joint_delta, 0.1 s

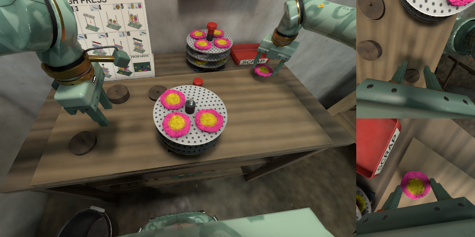R joints 109 47 -100 61 -120 97 30, 655 -426 63, 9 -9 -99, -70 -72 0, 72. L joints 113 42 -85 123 139 -117 32, 433 149 145, 0 0 -100, -100 -1 0, 44. Torso joints 191. Base. Head -7 56. Camera 205 -9 430, 55 -7 -83, -12 -99 0

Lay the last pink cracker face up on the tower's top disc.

R537529498651475546598497 B500500500
